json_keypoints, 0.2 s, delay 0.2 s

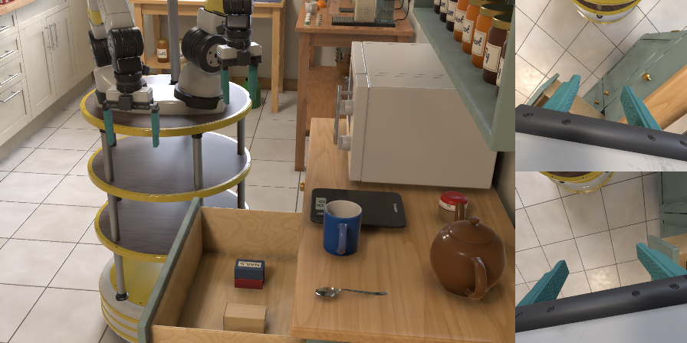R 512 38 276, 0 0 -100, 0 100 0, 110. L 376 303 363, -1 0 -100, -50 87 1, 66. Camera 1997 530 916, -90 -10 -43, -11 99 1
{"right": {"points": [512.0, 38.3, 396.0, 511.8, -27.0, 276.2, 511.8, 103.0, 275.9]}, "left": {"points": [376.7, 302.2, 483.4, 354.6, 340.3, 363.7, 397.4, 265.2, 363.1]}}

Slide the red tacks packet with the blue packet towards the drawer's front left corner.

{"right": {"points": [511.8, 37.5, 396.0, 511.7, -27.6, 276.1, 511.7, 102.4, 276.0]}, "left": {"points": [456.8, 304.2, 458.5, 428.5, 336.6, 338.4, 485.2, 271.4, 338.6]}}
